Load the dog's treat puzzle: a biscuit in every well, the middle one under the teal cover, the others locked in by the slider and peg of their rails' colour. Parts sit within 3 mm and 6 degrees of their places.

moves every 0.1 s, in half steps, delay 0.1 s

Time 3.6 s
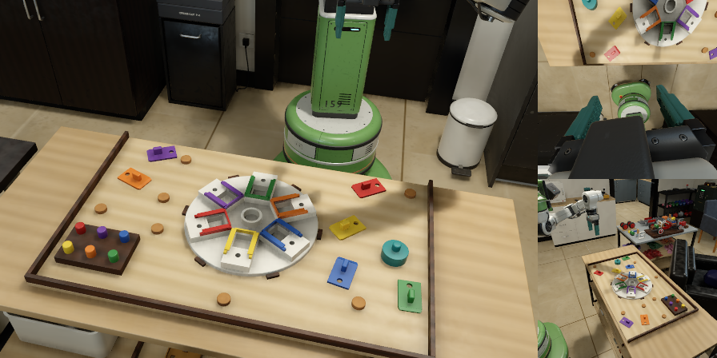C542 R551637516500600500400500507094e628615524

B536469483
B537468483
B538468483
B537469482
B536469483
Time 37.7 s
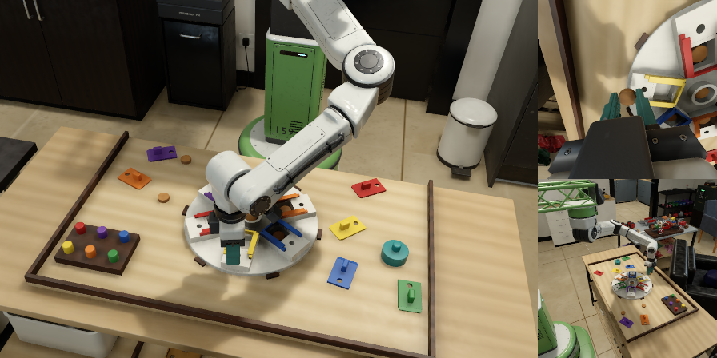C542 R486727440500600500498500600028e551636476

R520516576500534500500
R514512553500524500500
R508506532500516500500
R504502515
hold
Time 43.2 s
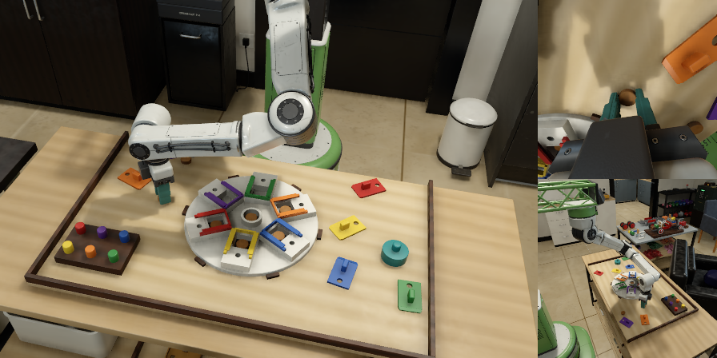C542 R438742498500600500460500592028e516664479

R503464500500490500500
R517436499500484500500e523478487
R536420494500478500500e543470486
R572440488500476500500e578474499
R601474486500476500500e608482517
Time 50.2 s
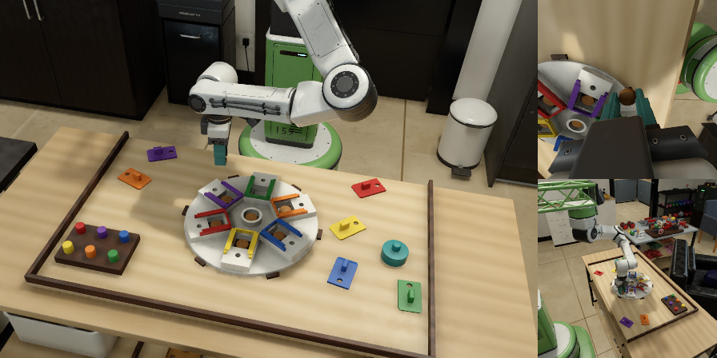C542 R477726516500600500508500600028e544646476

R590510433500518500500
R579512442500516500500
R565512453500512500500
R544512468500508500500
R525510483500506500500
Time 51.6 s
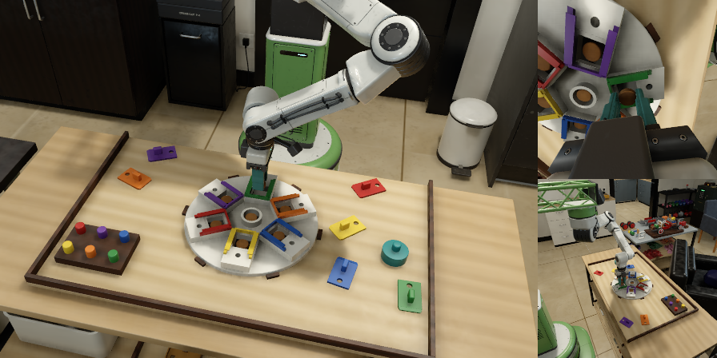C542 R500730499500600500523500597028e565623482

hold
R500508500
R502516499
R502522499
R500522500500500500510
R498516501500500500503
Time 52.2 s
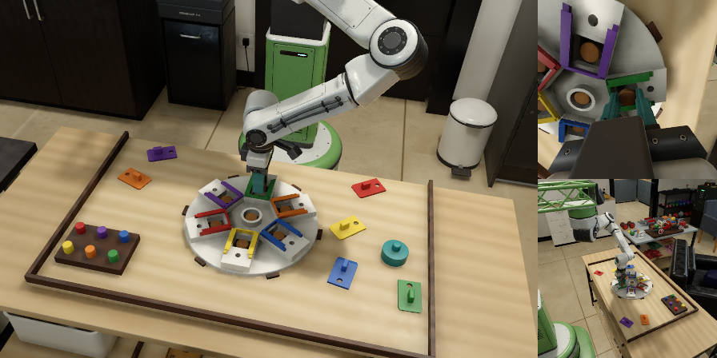C542 R500733499500600500523500597028e565626482

R500510500
hold
hold
hold
hold
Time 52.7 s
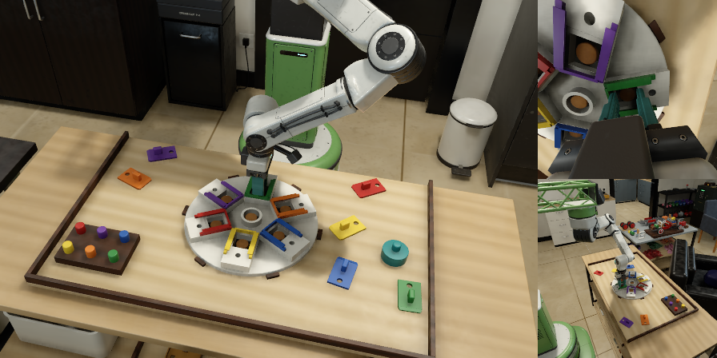C542 R500736499500600500523500597031e565628483

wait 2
R500488500
R498480501
R500484500e523512523
R500494500e543546550
Re552566569
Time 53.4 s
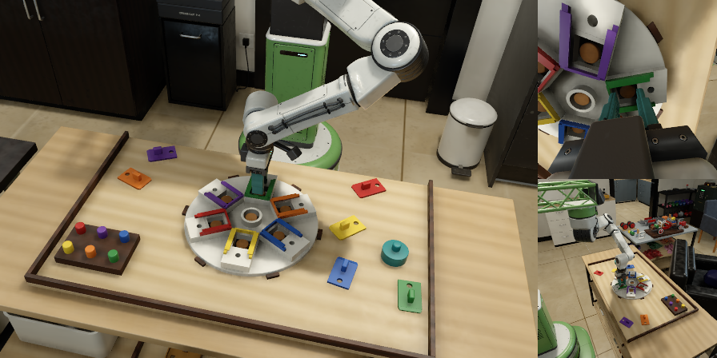C542 R500733499500600500523500597031e567627484

Re546570574
Re537574578
Re528574580
Re521574581
Re511574581
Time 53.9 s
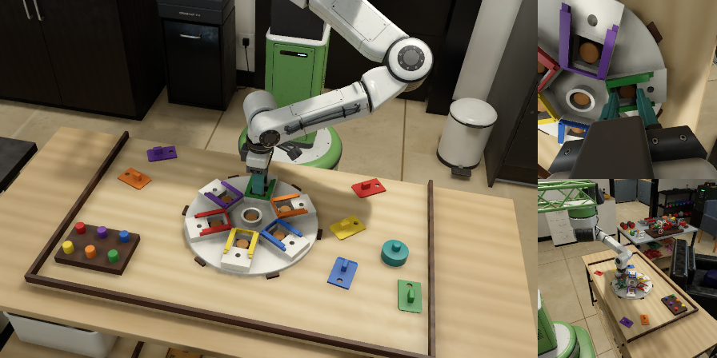C542 R500733499500600500523500597031e578646504

Re504572582
Re495572583
Re486570582
R503498498499500498508e484560574
R518488488e500522546
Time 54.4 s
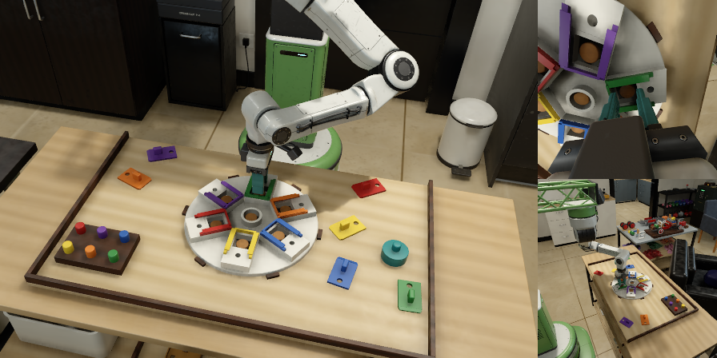C542 R500733499500600500523500597031e578665526

R541480475500502500500e522482521
R572482458500504500500e541456516
R592488445e546446519
R601492440500504500500e542446520
R601494440
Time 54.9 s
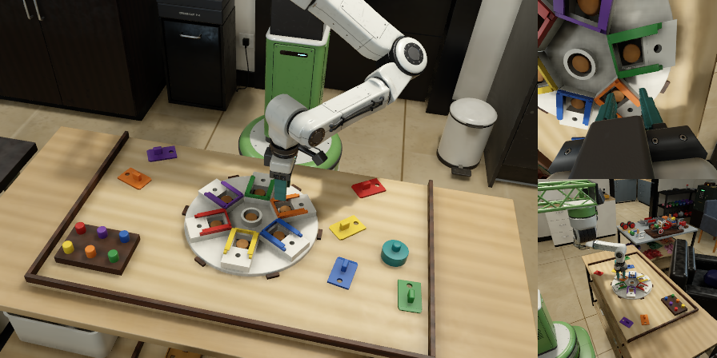C542 R516729489500600500525500597039e584661534

R599496439500504500500
R601496437
R601498440498504501500
R601498440
R601498440499504498500
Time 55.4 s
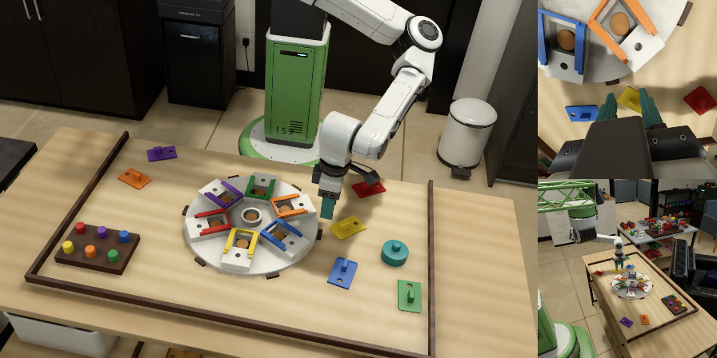C542 R543728473500600500528500596039e591650537

R601498440
R599498439500504500500
R596498441
R586500447
R569502458499502498500
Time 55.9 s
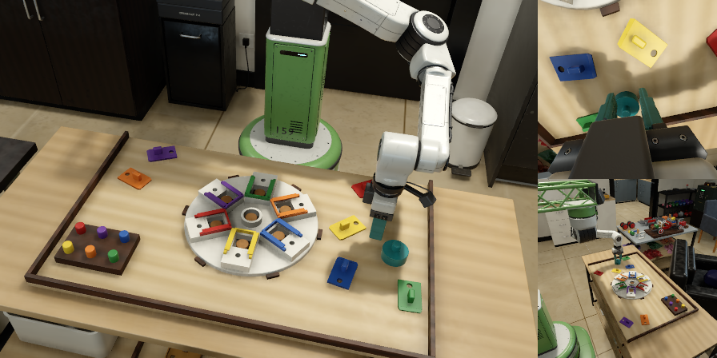C542 R570728457500600501531500595039e592645533

R546506474
R524508486499502498500
R511506494
hold
hold
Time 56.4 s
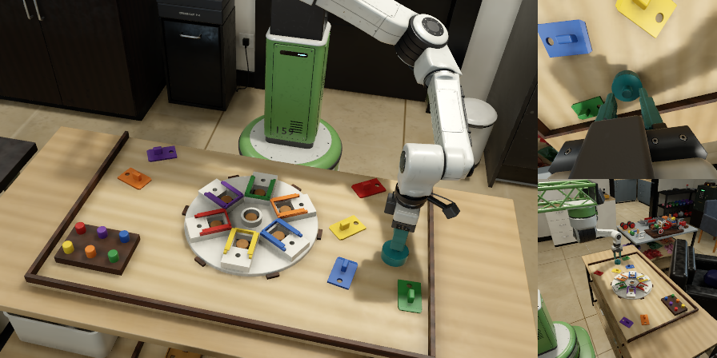C542 R579729451500600500532500595039e591645529

R498502501
R500514500
R499526498
R497528500
R498524501500500500460
R500516500
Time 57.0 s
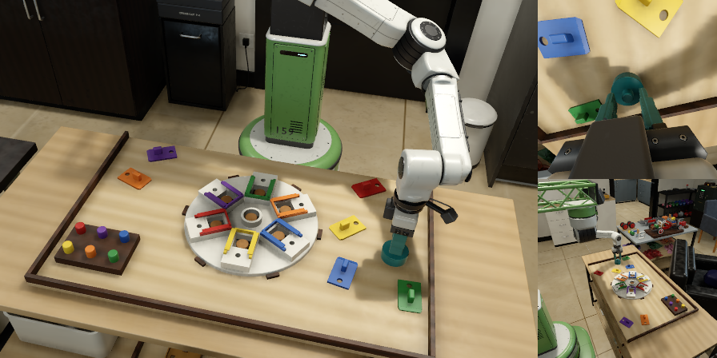C542 R578734451500600500532500595039e590647528

hold
R500502500
hold
hold
hold
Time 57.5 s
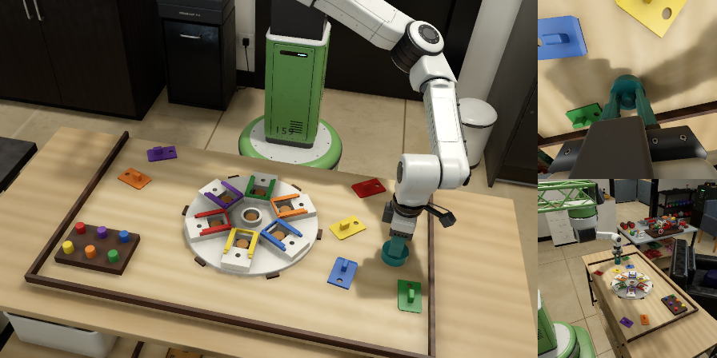C542 R579736451500600500532500595024e589648528

hold
hold
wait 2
R500482500
R497458502500502500500
R482426507e522458511
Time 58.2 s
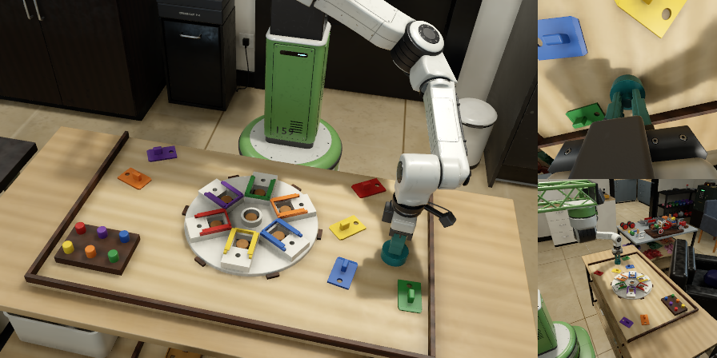C542 R578735451500600500532500595018e589648528

R457408514501504502500e523450510
R422424524501504502500e516464510
R391456533500504500500e505486503
R375482538500504500500e497504492
R372496541501504502500e489514480
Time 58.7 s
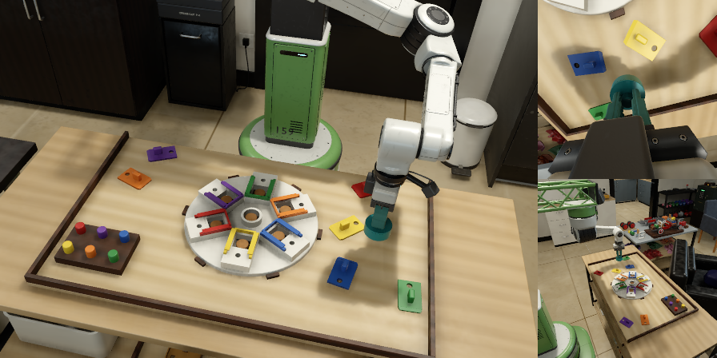C542 R563717456501600499535500594018e594639531

R370504542501504502500
R369508541501504502500
R370512539500504500500
R372514538500504500500
R373516540501506502500
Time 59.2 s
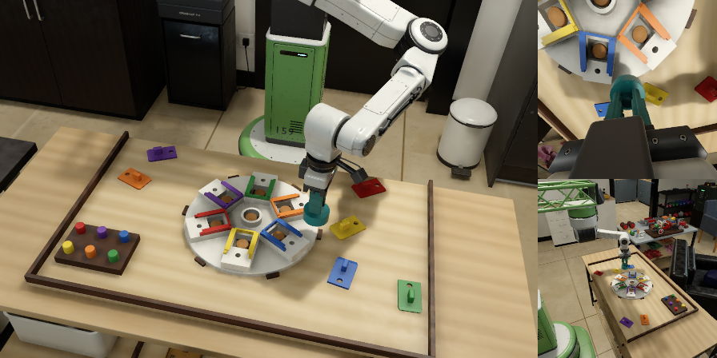C542 R529718467500600500539500592018e588646523

R376518540
R389518534500504500500
R409520527
R442520518500502500500
R470520511
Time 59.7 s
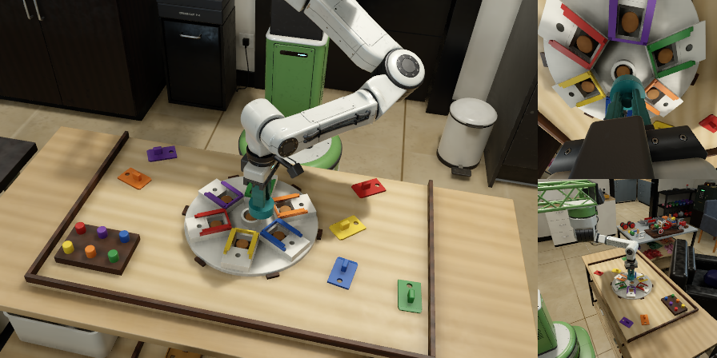C542 R498723476500600500542500591018e574657508

R490516503
R497510500
R500506500
R500504500
R500502500
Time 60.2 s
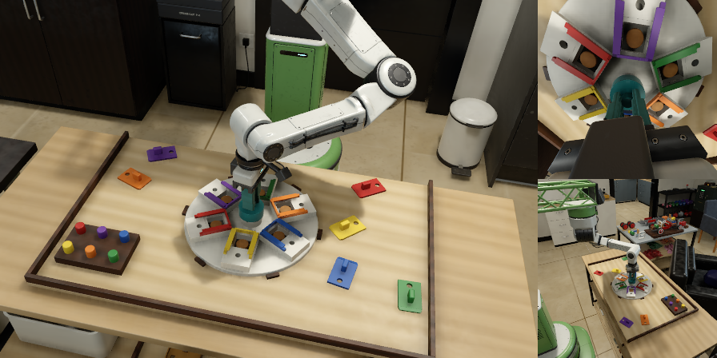C542 R494727477500600500542500591018e571660507

hold
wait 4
R502500499
hold
hold
R501498502
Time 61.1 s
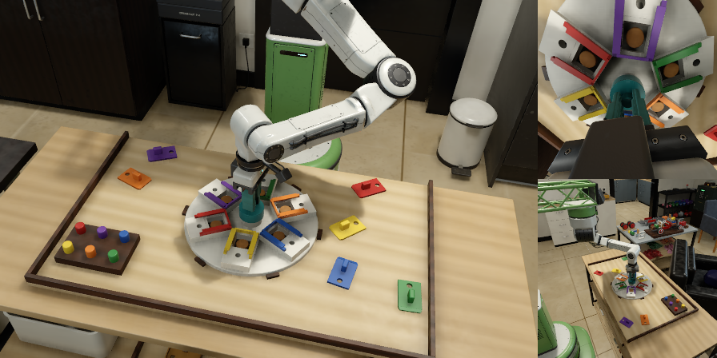C542 R495727477500600500542500591018e571660507

hold
hold
R498502501
R498504501
R500508500
R500510500
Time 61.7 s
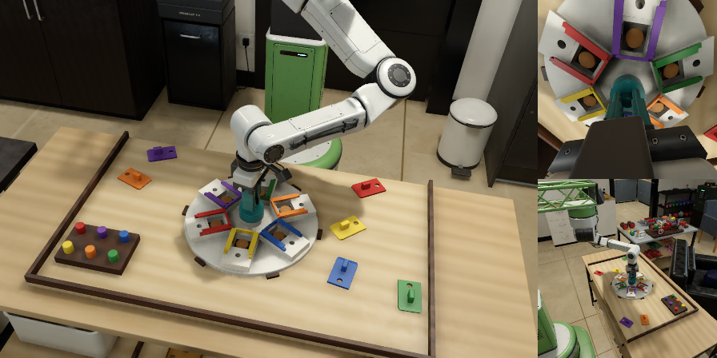C542 R495728477500600500542500591018e571660507

R501512502
R500512503
R500512500
R500510500
R500510500
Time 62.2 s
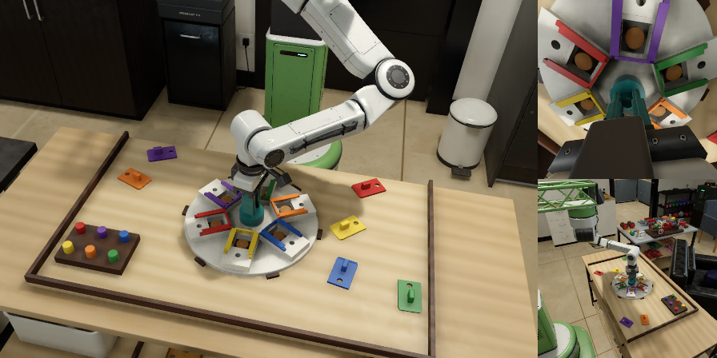C542 R495731477500600500542500591018e571661508

R500508500500500500510
R500504500
R500502500
hold
hold
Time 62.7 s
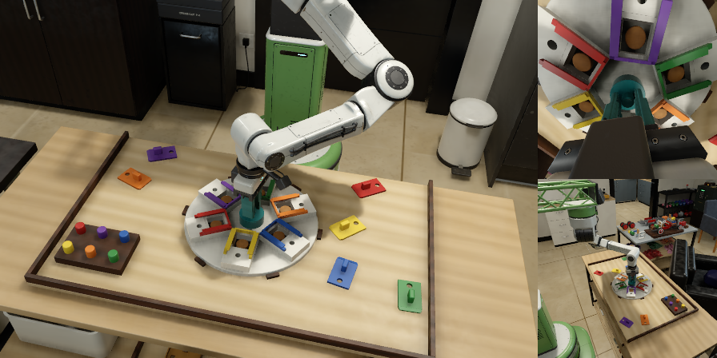C542 R495733477500600500542500591028e571662508

hold
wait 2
R500482500
R497466502500500500508
R485456507500502500500
R465458517500504500500
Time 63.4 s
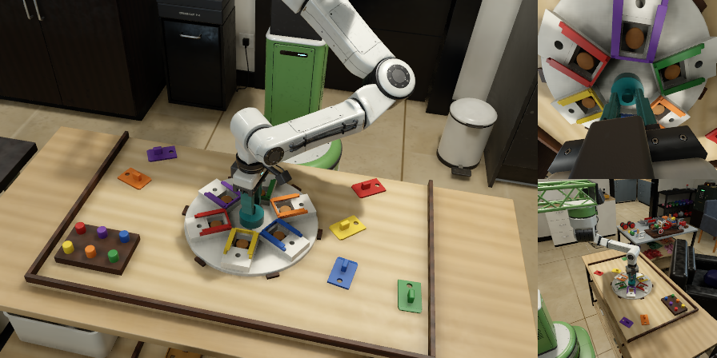C542 R494728478500600500542500591028e571661508

R431474535500504500500
R399494550500506500500
R386508555500508500500
R385512558500506500500
R385514558500506500500
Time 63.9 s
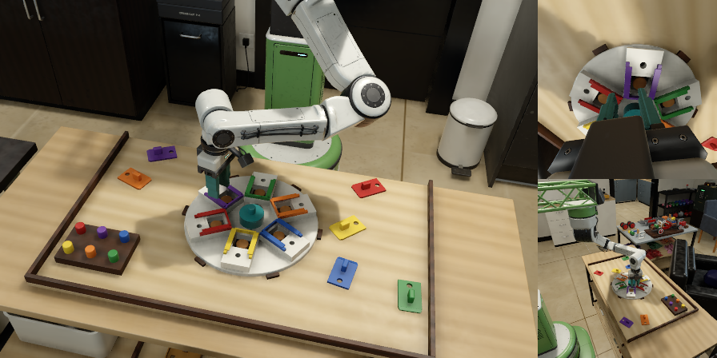C542 R472725489500600500547500588036e557666498

R385518558500506500500
R384518557498506501500
R384518557498508501500
R387518557500508500500
R388520556500506500500
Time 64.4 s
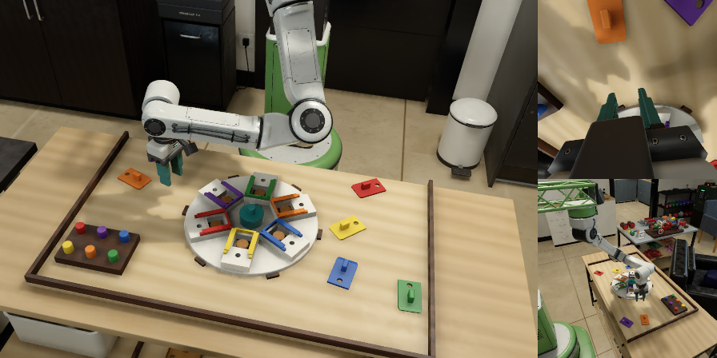C542 R441730504500600500553500585036e526677493

R401518548500506503500
R417514540500506503500
R443508528
R464506516
R485502507
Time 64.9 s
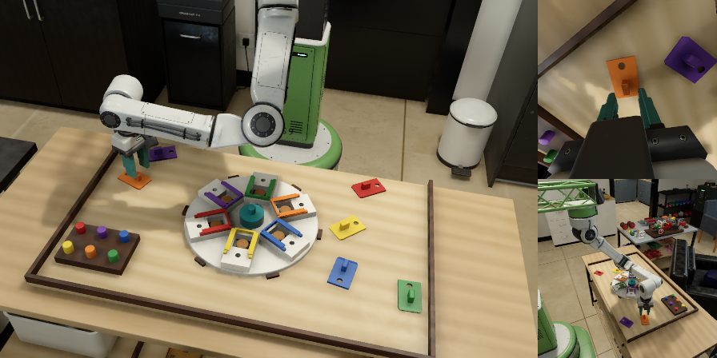C542 R419734515500600500556500583036e500681495

R496500501
hold
hold
R500514500
R500530500
R500534500
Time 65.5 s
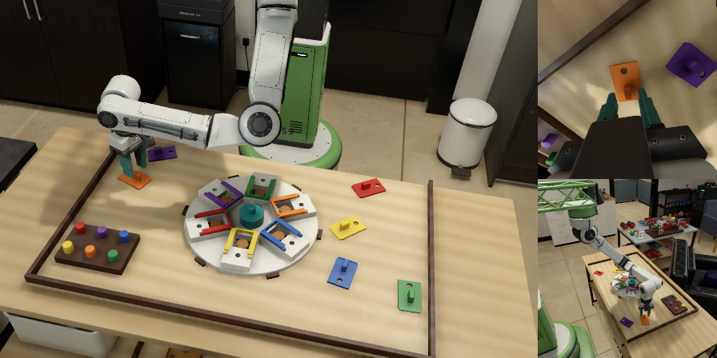C542 R418735515500600500556500583036e499682496

R500526500
R501516502
R500508500
hold
R500500500
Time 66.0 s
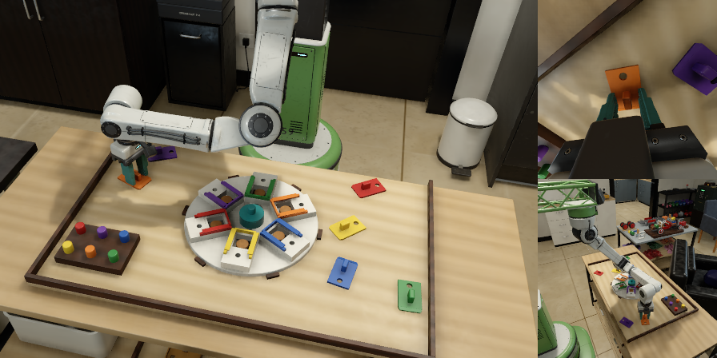C542 R418741515500600500556500583036e499683497

R500500500500500500464
hold
hold
hold
hold
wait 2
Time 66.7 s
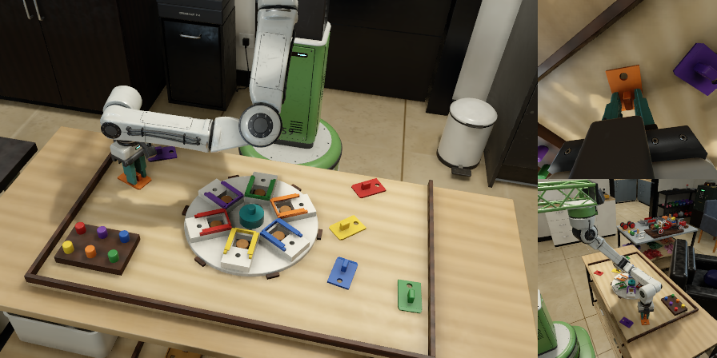C542 R418741515500600500556500583020e499683498

hold
hold
hold
R501486502
R503468500500498500500
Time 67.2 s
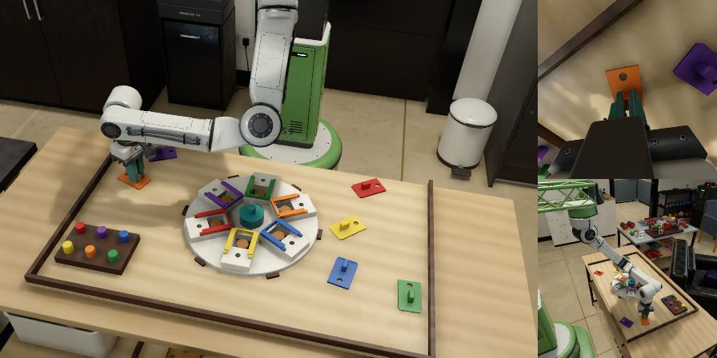C542 R418741515500600500556500583011e499683497

R512440498500480500500
R526420494500458500500e515488483
R551424487500432500500e537470460
R578444482502412499500e562454446
R595464478502402499500e583444444
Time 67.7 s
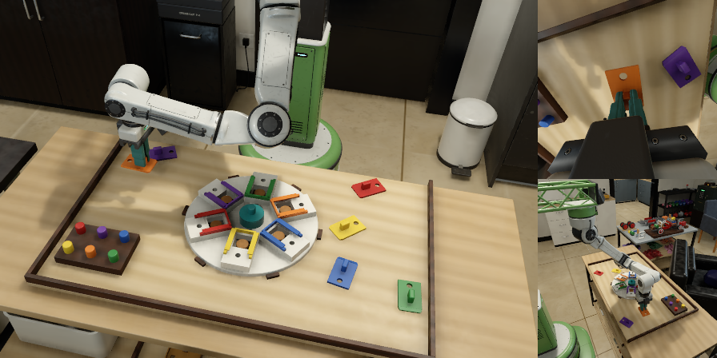C542 R426725513499600499522501598011e504680493

R602478478502400499500e597454464
R605486478502400499500e607466487
R606492479502400499500e615488519
R605496478502400499500e618488529
R605498478502400499500e619492546
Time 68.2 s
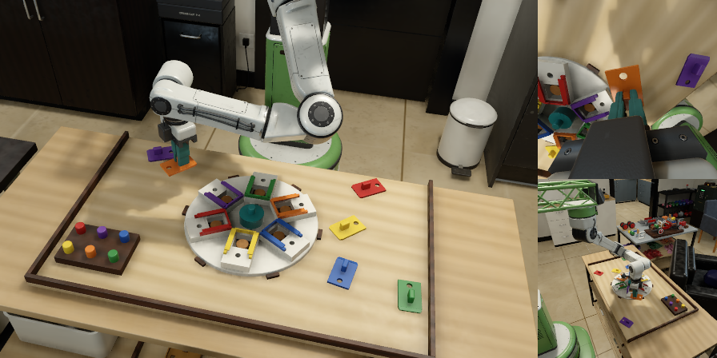C542 R453720508499600500436500577011e530670487

R607498477502400499500e617502570
R605500478500400500500e612512592
R603502479499402498500e602510603
R602502477500402497500e590506607
R604502476502400499500
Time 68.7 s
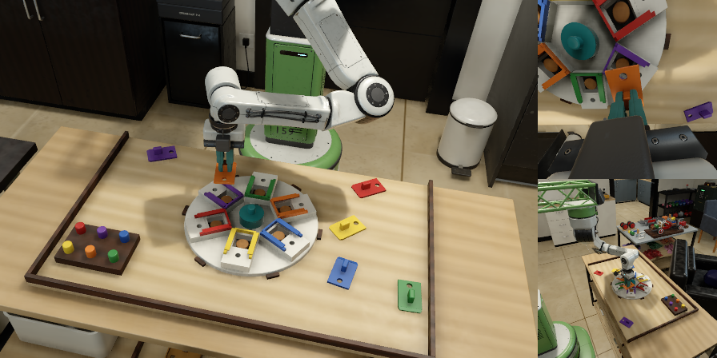C542 R481720502500600500400500496011e561671507

R604504476500400500500
R604506476500402500500
R602508477500402500500
R605510478499402498500
R603512479499402498500
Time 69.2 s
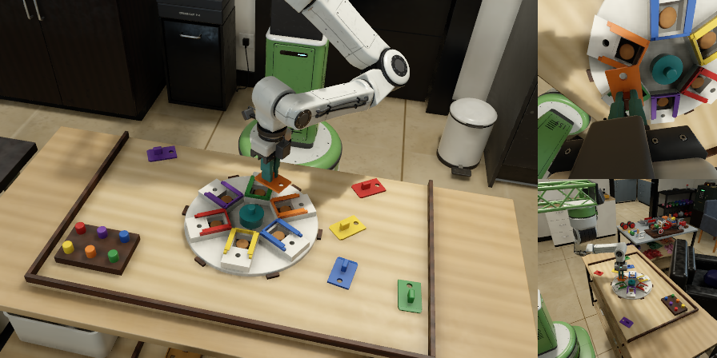C542 R508722495499600500443500418011e577672539

R602516477500402500500
R598522478500406500500
R579532483502422499500
R554540488502444499500
R528536493499470498500e488510517
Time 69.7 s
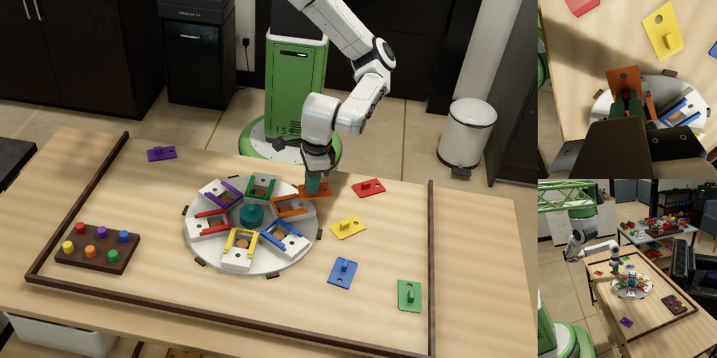C542 R533728490499600500521501402011e574676562

R512526498
R500514500
hold
R500500500
hold
R500500500
